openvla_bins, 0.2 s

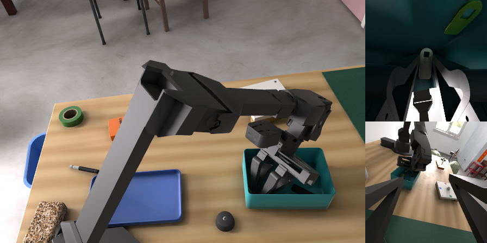R 430 -93 550, -95 29 16, -21 -90 38, 66. L 151 143 629, -46 85 24, 48 47 -74, 18. Camera 1397, -9 -67 -73

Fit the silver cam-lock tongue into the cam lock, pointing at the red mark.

128 128 128 128 128 128 255 128 128 128 128 128 129 29
